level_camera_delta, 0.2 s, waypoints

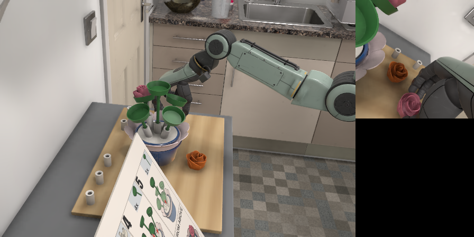R 8 560 942, 0 100 0, -94 0 34, 46, tips 19 21 149, 31 86 150, 8 85 150, -13 48 80. Camera 603, 3 52 85, 100 -5 0

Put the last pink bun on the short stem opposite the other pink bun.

R501494499500500500486t500502499i500499499m500499500r500500500
